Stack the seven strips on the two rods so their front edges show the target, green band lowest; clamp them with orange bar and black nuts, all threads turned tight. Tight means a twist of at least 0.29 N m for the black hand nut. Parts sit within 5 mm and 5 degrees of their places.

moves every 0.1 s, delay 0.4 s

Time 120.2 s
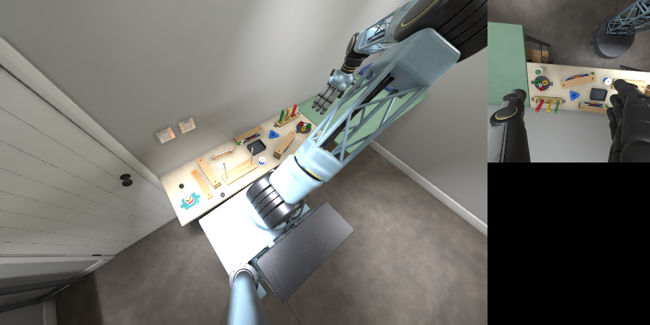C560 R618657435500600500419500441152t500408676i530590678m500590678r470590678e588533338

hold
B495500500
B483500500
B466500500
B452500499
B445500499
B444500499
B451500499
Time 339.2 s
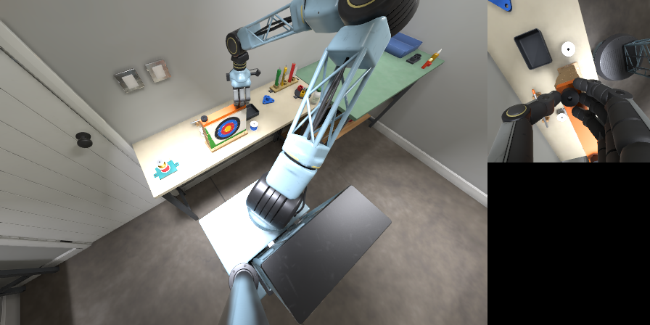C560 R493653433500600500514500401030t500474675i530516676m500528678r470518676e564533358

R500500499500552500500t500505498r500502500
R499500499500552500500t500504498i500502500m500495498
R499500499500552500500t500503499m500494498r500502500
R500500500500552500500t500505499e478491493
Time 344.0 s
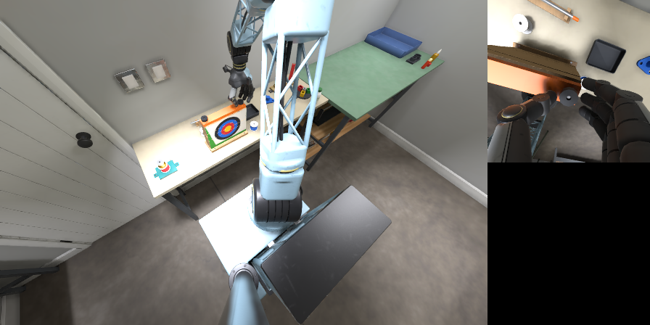C560 R493653433501600500559499581043t500466676i530532678m500532678r470532678e518514344

R501500500499451500500e518504505
R501500500499451500500
R501500500500451500500
R500500500500450501500
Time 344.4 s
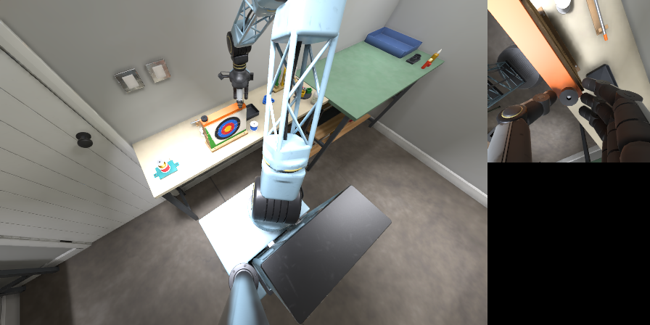C560 R493653433501600500494500600043t500466676i530532678m500532678r470532678e524515345

R499500499500450500500
R500500501500449500500e520506506
R500501501500449500500
R501500500500449500500
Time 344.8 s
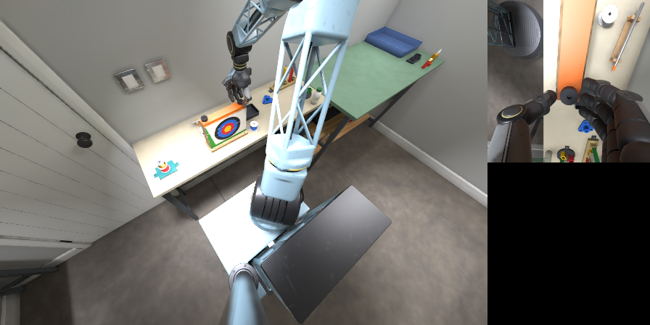C560 R493653432501600500433500574043t500466676i530532678m500532678r470532678e530516346

R500500500500449500500
R499500500500449500500e523509508
R499500500500449500500
R501500500500449500500
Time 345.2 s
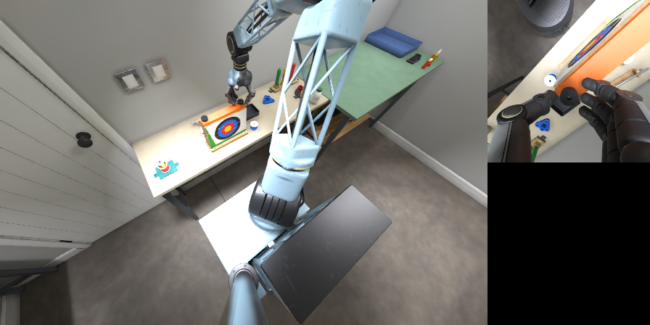C560 R493653433500600500401500512043t500466676i530532678m500532678r470532678e538518349

R500500500500449500500
R499501500500448500500e527515510
R500500500500447500500
R500500500500447500500
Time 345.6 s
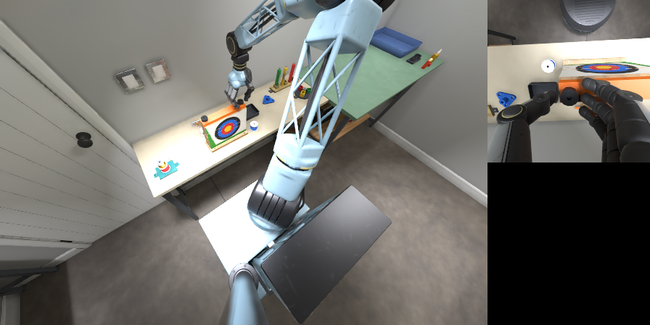C560 R493653433500600500417500444043t500466676i530532678m500532678r470532678e546521351

R500500500500449500500t500503499i500499500m500499500r500498500
R499501499500457500500t500506499i500495500m500495500r500495500
R500501500500467500500t500506500i500492500m500492500r500491500
R500500500500482500500i500496500m500490500r500495500
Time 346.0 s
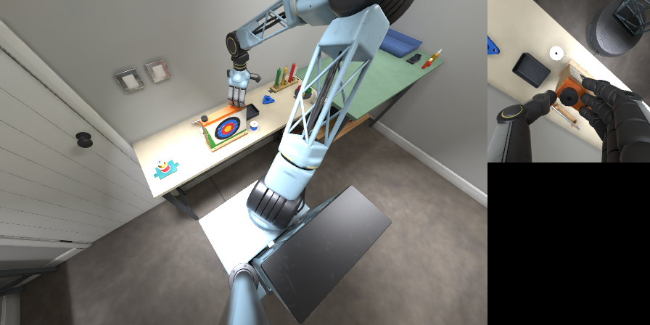C560 R493653433501600500476500403043t500466676i530532678m500532678r470532678e556527355

Rt500504500i500496500m500496500r500495500
Rt500501500i500501500m500499500r500499500
R499500500500500500500t500512496i500494499m500494498r500494498
Rt500523491i500489497m500487496r500489496
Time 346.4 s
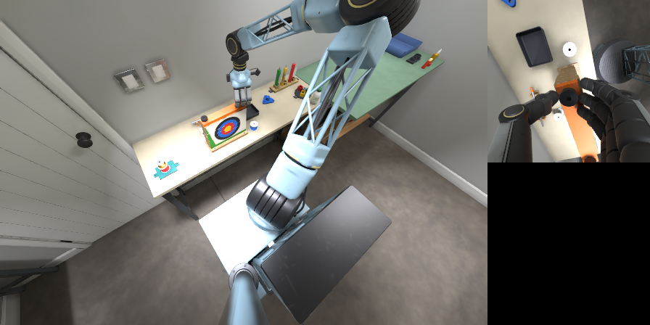C560 R493653433501600500530500405034t500470676i530527678m500528678r470526678e564533358

Rt500530487i500485495m500483494r500486495
R500500499500508500500t500527488
R500499498500519500500t500526490i500493498m500479494r500493499e494494496
R500499497500533500500t500522491i500498500m500479494r500498500
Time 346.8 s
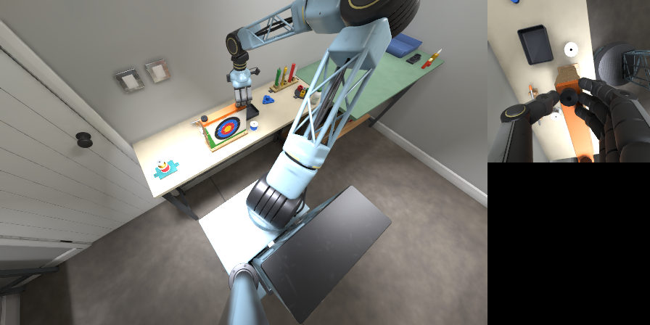C560 R493653433501600500532500405032t500472676i530524677m500527678r470522677e565533358

R500499496500544501500t500519493i500501501m500480494r500500501
R500499496500550500500t500516494i500503502m500484496r500503501
R499499497500552500500t500514496i500504502m500485497r500504502
R499499497500552500500t500512496i500504502r500505502
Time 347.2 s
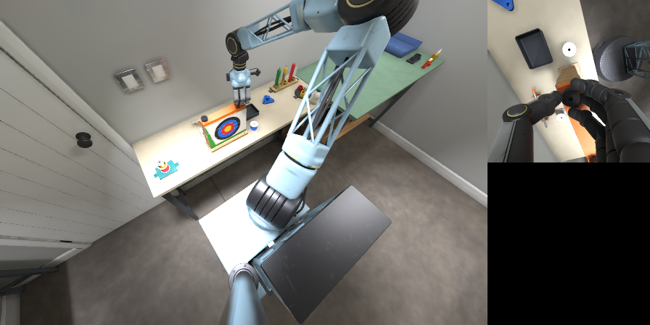C560 R493653433501600500517500401029t500476674i530511673m500529678r470510673e564533358

R499499498500552500500t500511496i500504501e476486490
R499500498500553500500t500509497i500504501m500488497r500504501
R499500499500553500500t500508497m500489497
R499500499500553500500m500488497
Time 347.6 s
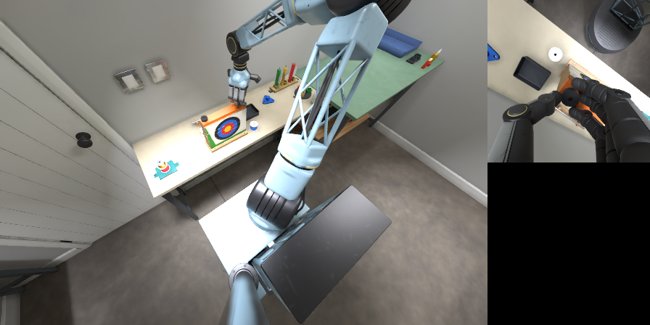C560 R493653433500600500451500413030t500475675i530513675m500529679r470512675e555526354

R499500500500552500500t500509497
R499500500500552500500t500511496m500488496e480493494
R499500500500552499500t500512496i500499500m500487496r500499500
R499500500500552500500t500513496i500498500m500486496r500498500
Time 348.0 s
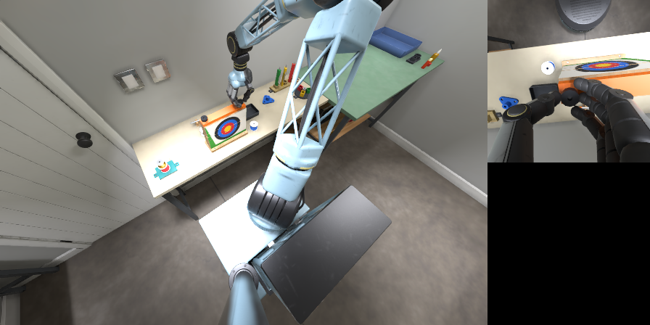C560 R494653433500600500406500466031t500474675i530517676m500528679r470516676e545521351

R499499501500551500500t500513496
R499499501500551500500
R500500501500551500500
R500500501500550500500t500512496e485496497
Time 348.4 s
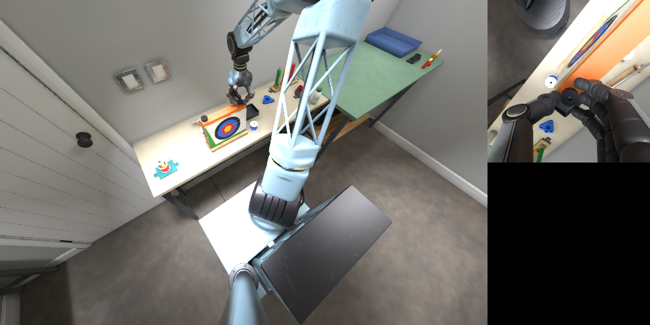C560 R493653432500600500407500536030t500474675i530517676m500528679r470516676e537518349

R500499501500550500500t500511497i500501500r500501500
R500500502500550500500m500487496
R500500501500550499500t500510497m500487497
R501500501500550499500i500501500m500488497r500501500e487499497
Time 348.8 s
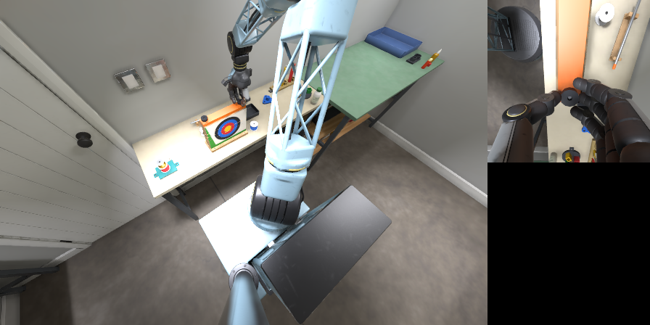C560 R493653432500600500451500587030t500474675i530516676m500528679r470515676e529516346

R501500501500551500500t500510497
R501500501500550500500i500501500
R501500501500550500500
R501500501500550500500
